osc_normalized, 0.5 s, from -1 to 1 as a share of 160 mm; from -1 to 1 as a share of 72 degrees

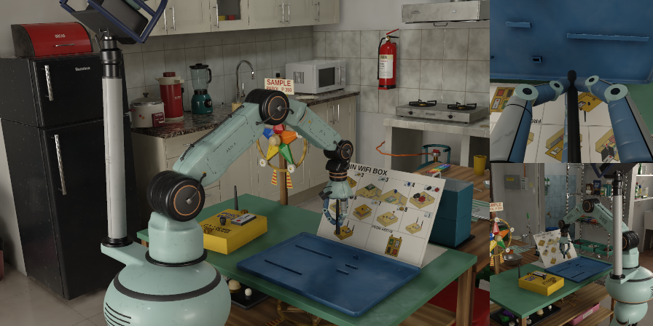R 600 -87 121, -1 -1 -100, 48 88 -1, 7, tips 0 -10 146, 11 6 146, -9 5 146. Base. Camera -834 -1096 804, 68 69 -26, 70 -71 -5

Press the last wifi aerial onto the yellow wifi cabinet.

[0.022, 0.845, -0.001, 0.003, 0.003, 0.033, 0.77, 0.000, 0.000, 0.000, 0.000, 0.000, 0.000, 0.000, 0.000, 0.000, 0.000, 0.000, 0.000]
